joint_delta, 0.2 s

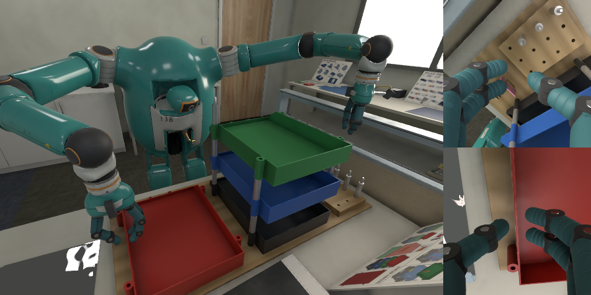R joints 84 55 -71 82 88 -80 -53, 545 -207 100, -1 6 -100, -13 99 7, 16, tips 0 -17 145, 12 16 147, -12 16 146. L joints 94 91 -78 80 -79 92 -27, 476 504 256, -5 4 -100, 79 -61 -7, 20, tips 0 19 145, 12 -18 147, -12 -18 147. Torso joints 459. Base. Camera 947 -125 516, -83 32 -46, 35 94 2

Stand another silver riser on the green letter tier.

R501501500501500499501501t500499500i500500500m500501500 L473499464517503428504501t500500500i500500500m500500500 B500500500
